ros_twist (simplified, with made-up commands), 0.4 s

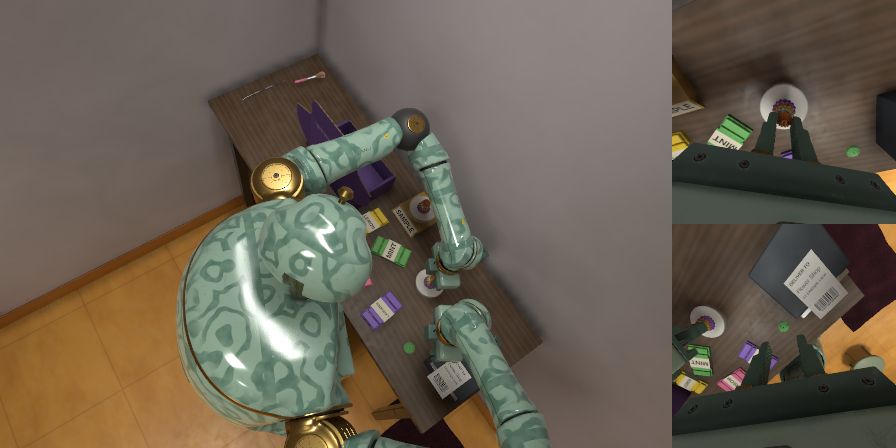R 379 -85 154, 0 0 -100, -24 -97 0, 36. L 452 83 66, 0 0 -100, -17 -99 0, 20. Base. Camera 39 -197 1200, 15 38 -91, 98 -19 8

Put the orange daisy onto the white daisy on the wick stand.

right_twist: {linear: {x: 0.000, y: 0.000, z: 0.000}, angular: {x: 0.00, y: 0.00, z: 0.00}}
right_gripper: {position: 0.036}
left_twist: {linear: {x: -0.002, y: 0.000, z: -0.002}, angular: {x: 0.00, y: 0.00, z: 0.00}}
left_gripper: {position: 0.032}
cmd_vel: {linear: {x: 0.000, y: 0.000}, angular: {z: 0.000}}
